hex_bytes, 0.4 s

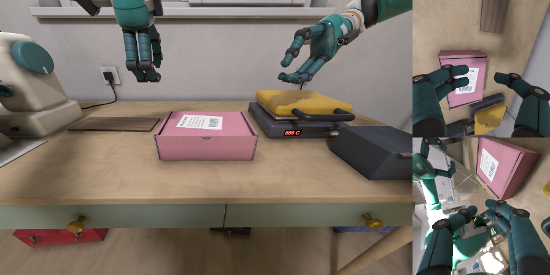R 180 28 336, -80 48 -36, 43 88 20, 13, tips 0 -16 145, 12 15 147, -12 14 146. L -115 39 342, -1 92 38, -1 -38 92, 40, tips 0 29 129, 12 -28 131, -12 -28 131. Base. Head 0 31. Camera 988, 0 52 85, 100 0 0

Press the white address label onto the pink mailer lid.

800800800800800800E4E8008008008008008008008008008A280A725800800800AF3800800800800800800800800800800800800800800
